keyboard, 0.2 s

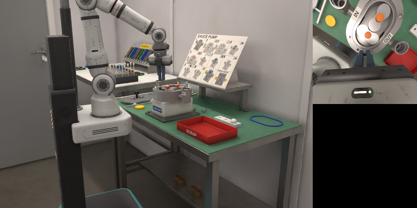R 22 310 1595, 5 99 13, 95 -1 -32, 8. Base. Camera 529, 0 27 96, 100 2 0

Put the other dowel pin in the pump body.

> a18 f18 w3 x8
